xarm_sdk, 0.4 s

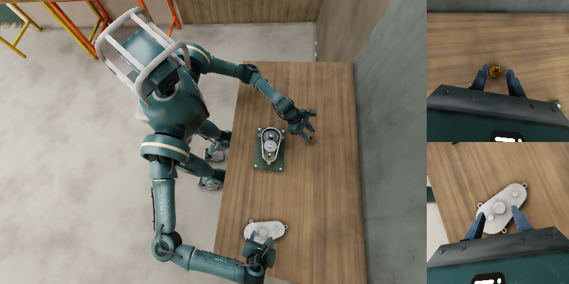R 439 -447 79, 10 53 -84, 98 -18 0, 57. L 609 28 64, 64 -23 -74, -34 -94 0, 40. Base. Camera 398 -421 1031, -22 34 -91, 97 18 -17
right.set_servo_cartesian([439.5, -447.1, 79.4, 179.7, -32.6, 80.0])
right.set_gripper_position(444)
left.set_servo_cartesian([608.9, 28.1, 63.6, -179.9, -42.6, -20.0])
left.set_gripper_position(308)
base.move(0.0, 0.0, 0.0)

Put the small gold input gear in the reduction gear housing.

right.set_servo_cartesian([439.7, -447.0, 79.2, 179.8, -32.6, 80.0])
left.set_servo_cartesian([620.5, 24.2, 40.3, -179.2, -43.0, -21.0])
base.move(-0.2, 0.0, 0.0)
